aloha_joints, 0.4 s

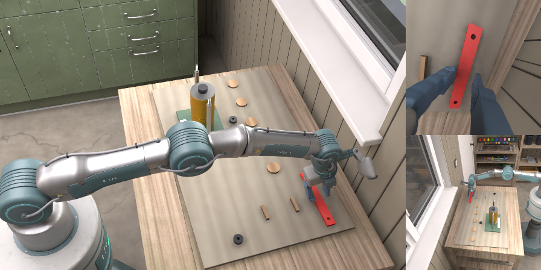R joints -9 74 34 1 58 86, 850 133 49, 22 5 -97, 95 22 23, 36. Torso joints 200. Base. Camera 439 -571 1182, 3 64 -77, 100 -4 0
[-0.157, 1.299, 0.597, 0.016, 1.012, 1.495, 0.40, 0.200, 0.000, 0.000, 0.000]

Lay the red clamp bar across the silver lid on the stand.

[-0.158, 1.291, 0.617, 0.014, 0.996, 1.497, 0.40, 0.200, 0.000, 0.000, 0.000]
